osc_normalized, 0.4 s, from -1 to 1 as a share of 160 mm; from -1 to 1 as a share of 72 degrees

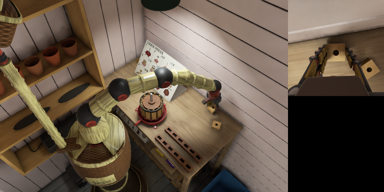R 246 -796 42, 10 -18 -98, -89 -46 0, 53. Base. Camera -670 -285 1442, 61 -2 -79, -9 -99 -5

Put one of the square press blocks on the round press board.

[0.023, 0.460, 0.394, 0.021, 0.005, -0.190, 0.34, 0.000, 0.000, 0.000]
